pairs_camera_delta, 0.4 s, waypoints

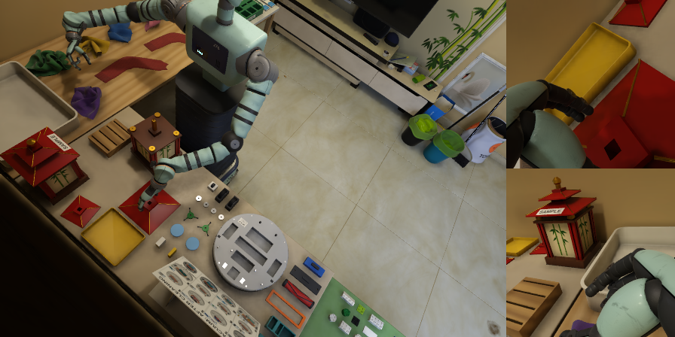R -784 -478 1381, 52 76 39, -56 65 -51, 27, tips 13 12 104, 13 67 105, 5 37 62. L -450 140 1286, -21 48 85, 59 -63 50, 74, tips 13 3 104, 18 -82 105, 4 -85 105. Base. Camera 1320, 22 -48 -85

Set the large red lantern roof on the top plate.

R: position x=+0 y=+0 z=+0 rotation rx=+0.0 ry=+0.1 rz=+0.0 grip=+1 thumb thumb_x=+0 thumb_y=+0 thumb_z=+0 index index_x=+0 index_y=+0 index_z=+0 middle middle_x=-1 middle_y=+0 middle_z=+0 | L: position x=-6 y=+11 z=+20 rotation rx=+0.3 ry=-0.1 rz=+0.1 grip=-3 thumb thumb_x=+0 thumb_y=-1 thumb_z=+0 index index_x=+0 index_y=+1 index_z=+0 middle middle_x=+0 middle_y=+3 middle_z=+0 | base forward=+0 left=+0 turn_left=+0.0
